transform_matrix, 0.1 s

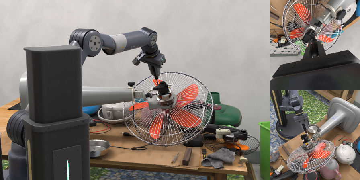R 261 -685 368, 36 -50 -79, 92 34 21, 21. Camera -1120 415 683, 79 -57 -22, -58 -82 1
matrix: -0.164 0.918 0.362 0.261 0.796 0.340 -0.501 -0.685 -0.582 0.206 -0.787 0.368; gripper: 0.021

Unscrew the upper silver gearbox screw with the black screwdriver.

matrix: -0.167 0.918 0.361 0.262 0.799 0.340 -0.496 -0.687 -0.578 0.205 -0.790 0.363; gripper: 0.000
